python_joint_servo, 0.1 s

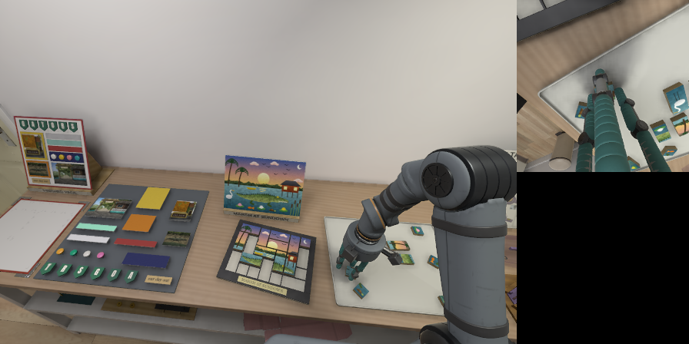R joints 65 -79 32 131 -5 20 -95, 403 -75 29, 0 0 -100, 97 25 0, 40. Torso joints 776. Base. Camera 23 178 776, 73 8 -67, 11 -99 0
arm.servo_j([1.133, -1.372, 0.567, 2.280, -0.094, 0.347, -1.665])
arm.gripper.move(0.040)
torso.move(0.776)
base.move(0.000, 0.000, 0.000)

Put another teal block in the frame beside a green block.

arm.servo_j([1.121, -1.367, 0.521, 2.285, -0.105, 0.394, -1.637])
arm.gripper.move(0.037)
